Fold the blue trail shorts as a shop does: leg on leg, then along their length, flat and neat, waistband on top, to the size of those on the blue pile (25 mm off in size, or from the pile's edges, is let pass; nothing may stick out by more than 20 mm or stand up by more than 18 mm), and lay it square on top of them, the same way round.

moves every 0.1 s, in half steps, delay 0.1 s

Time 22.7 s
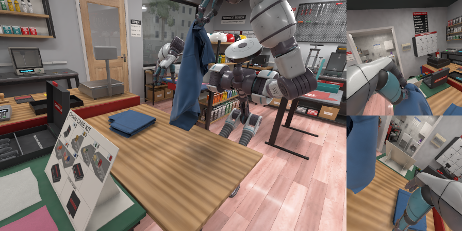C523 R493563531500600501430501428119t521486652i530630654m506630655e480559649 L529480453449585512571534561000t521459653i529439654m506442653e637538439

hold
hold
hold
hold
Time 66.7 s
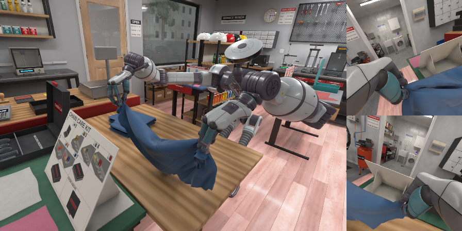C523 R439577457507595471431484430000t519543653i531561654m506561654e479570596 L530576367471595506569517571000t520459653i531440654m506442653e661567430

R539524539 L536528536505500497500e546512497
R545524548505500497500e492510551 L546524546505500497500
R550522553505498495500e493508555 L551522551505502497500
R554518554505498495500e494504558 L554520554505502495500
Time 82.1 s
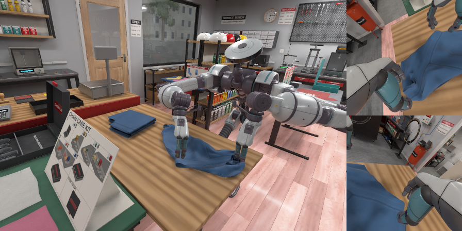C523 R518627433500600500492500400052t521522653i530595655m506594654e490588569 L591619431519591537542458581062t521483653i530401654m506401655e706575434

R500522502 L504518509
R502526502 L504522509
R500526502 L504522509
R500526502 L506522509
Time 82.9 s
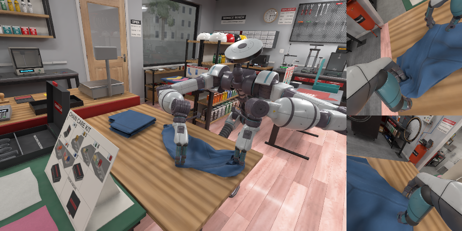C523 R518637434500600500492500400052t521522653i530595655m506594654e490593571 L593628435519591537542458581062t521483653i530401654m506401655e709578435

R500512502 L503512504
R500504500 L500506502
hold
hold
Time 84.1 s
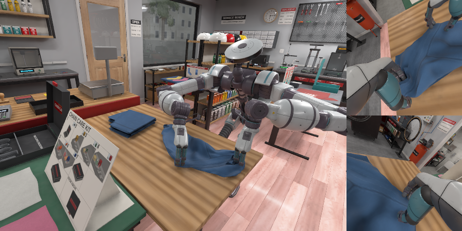C523 R518639434500600500492500400045t521525653i530590655m506590654e490594571 L593630435519591537542458581052t521478653i529406654m506406655e710579435

Ri500494500m500496500 Lt500497500i500504500m500505500
Rt500505500i500494500m500496500 Lt500497500i500504500m500505500
Rt500505500i500494500m500496501 Lt500497500i500504500m500505500
Rt501505500i500494500m500496501 Lt500497500i500504500m500505500
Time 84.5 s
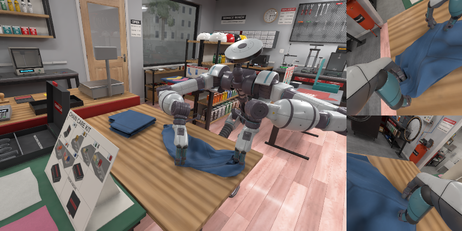C523 R518639434500600500492500400037t521527653i530583655m506585654e491594571 L593630435519591537542458581043t521475653i529411654m506412655e710579435

Rt501506500i500494500m500495500 Lt500497500i500504500m500505500
Rt501506500i500493500m500495500 Lt500497500i500504500m500505500
Rt500506500i500493500m500495500 Lt500496500i500504500m500505500
Rt500506499i500493499m500495500 Li500504500m500505500
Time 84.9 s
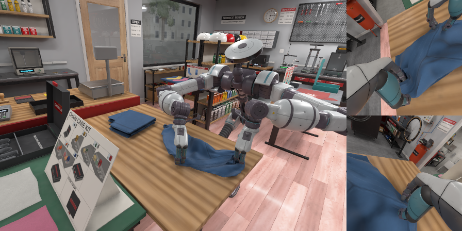C523 R518639434500600500492500400026t521531654i530576655m506580654e491594571 L593630435519591537542458581034t521472653i529415654m506418655e710579435

Rt500507499i500492499m500495500 Lt500496500i500505500m500505500
Ri500493499m500495500 Lt500496500i501505500m500505500
Rt500505500i500494500m500495500 Lt500496500i501505500m500505500
Rt500505500i500494500m500495500 Lt500496500i500505500m500505500
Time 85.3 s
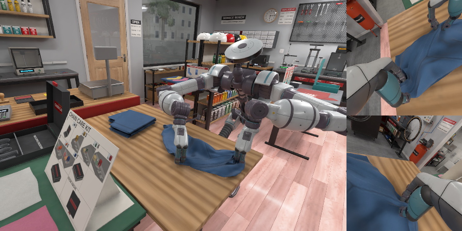C523 R518639434500600500492500400014t521536653i530568655m506573654e491594571 L593630435519591537542458581024t522467653i530421655m506425655e710579435

Rt500505500i500494500m500496500 Lt500496500i500505500m500505500
Rt500507500i500494499m500495500 Lt500496500i500505500m500505500
Rt500507500m500495500 Lt500496500i500505500m500506500
Rt501503499m500495500 Lt500496500i500505500m500506500
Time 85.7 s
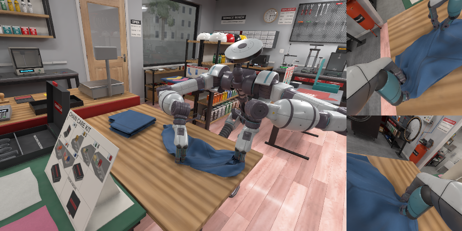C523 R518639434500600500492500400006t521539654i530563655m506568654e491594571 L593630435519591537542458581013t522462653i530427655m506431655e710579435

Rm500495500 Lt500496500i500505500m500506500
Rm500495500 Lt499496500i500506500m500506500
Rt501516496i499491496m500498498 Lt499496500i500506499
Rt503527492i499484493m500496496 Lt500495500i500506499
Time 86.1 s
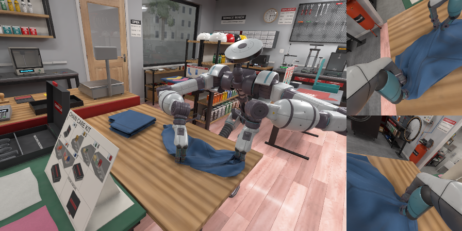C523 R518639434500600500492500400004t521538654i530562655m506562655e491594571 L593630435519591537542458581002t521458653i530433655m506438655e710579435

Rt504535487i498479490m501493495 Lt500494500i500506499
Rt504533488 Lt500494500m500501499
Ri497479491 Lt500497499i500503499
Lt501486496i499509497m500505497
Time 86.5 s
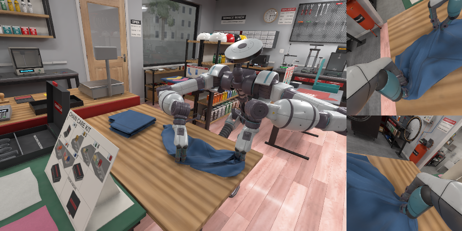C523 R518639434500600500492500400000t521543653i532562655m506563653e490594571 L593630435519591537542458581000t521456654i530436655m506439655e709579435

Ri497478490 Lt503475491i498516494m501508496
Lt504467487i498521491m501510495
Lm501510495
hold
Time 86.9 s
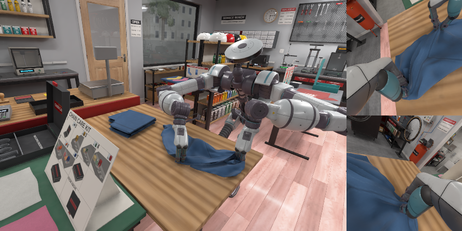C523 R518639434500600500492500400000t521542653i531562655m506563653e491594571 L593630435519591537542458581000t521455654i530437655m505440654e710579435

hold
hold
R498500500 L500498500
R498494502 L498492500498500500500e502490500
R496484503500502500500 L498486498
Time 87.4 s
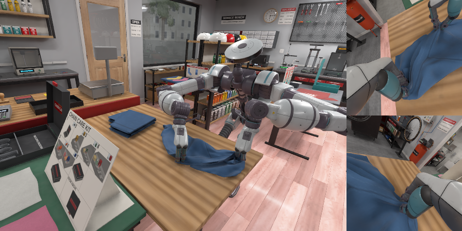C523 R518639434500600500492500400000t521542653i531562655m506563653e490594571 L593630435519591537542458581000t522455654i532437655m505442654e710579435

R495474505 L496480499496500503500
R493466507500502500500 L496474501495500503500
R494460509500504500500 L496468501493500504500
R492450510500506500500 L494462501493500504500
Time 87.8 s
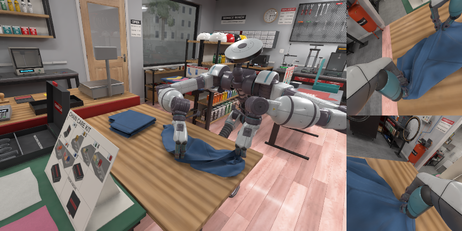C523 R517633435500600500490500400000t521542653i531562655m506563653e490592572 L593625435518592534542461582000t522455654i532437655m505442654e709577435

R491444514500506500500 L492458502493500504500
R489438517500506500500 L490450502491502506500
R488434523500508498500 L488444502489502506500
R489426527498510498500 L488438502489502508500e498478498
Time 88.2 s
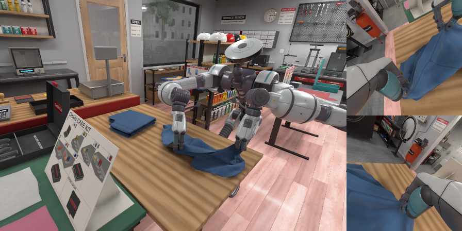C523 R515621438500600500485500401000t521543653i531562655m506563653e488586574 L591615435514595528544469584000t522455654i532437655m505442654e709575435

R486426533496512499500 L486436503490504510500e498478498
R485424538494512499500 L487432505490506510500e496480499
R484426542496512499500 L485434505490506510500e496478499
R485424544496512499500 L484432503490506510500
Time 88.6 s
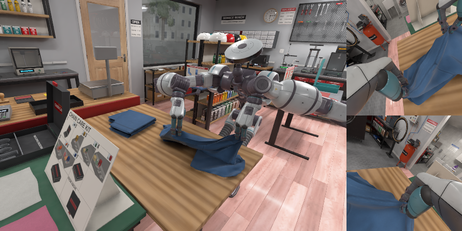C523 R512604446501600495477496403000t521543653i531562655m506563653e484580580 L587601436508598520549479585000t522455654i532437655m505442654e708570434

R487428546496512499500 L485436505490506510500
R487426548494512499500 L483436506490504510500
R487428548495514497500 L481434506490504510500
R488428549495514497500t504532488 L481434506490506510500
